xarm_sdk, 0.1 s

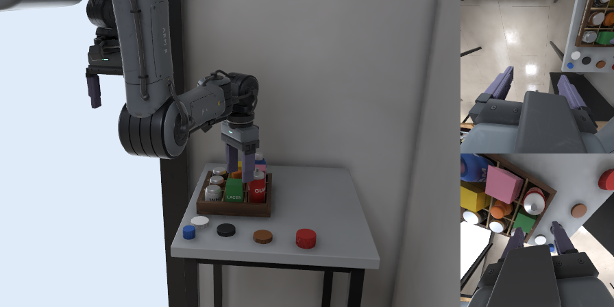R 392 -305 118, 0 0 -100, -67 -74 0, 60. L 320 -21 288, 0 0 -100, 0 -100 0, 94. Base. Camera -601 -572 555, 90 26 -35, 28 -96 0
right.set_servo_cartesian([392.3, -305.1, 117.5, 180.0, -0.3, -41.9])
right.set_gripper_position(542)
left.set_servo_cartesian([319.8, -21.3, 287.9, -180.0, 0.1, 0.0])
left.set_gripper_position(850)
base.move(0.0, 0.0, 0.0)

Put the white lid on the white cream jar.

right.set_servo_cartesian([356.2, -268.8, 93.2, 180.2, 0.0, -37.4])
left.set_servo_cartesian([319.6, -21.3, 287.9, -180.0, 0.0, 0.0])
